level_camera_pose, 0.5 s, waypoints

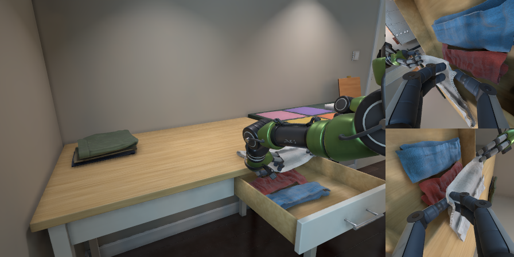R 483 357 842, -80 59 -12, -58 -81 -8, 0, tips 0 -6 143, 12 8 145, -12 8 145. L 282 365 730, 65 56 52, -70 70 12, 12, tips 0 14 145, 12 -15 146, -12 -15 146. Base. Camera 1184, -1 26 97, 100 5 0
R621589460420559488442419492000t500500500i500500500m500500500 L570591433565556552430570512012t500500500i500500500m500500500 B500500500

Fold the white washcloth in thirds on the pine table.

R621589460420558488442419492000t500521487i500481491m500483491 L570592433565556552430570512000t500485494i500513496m500514496
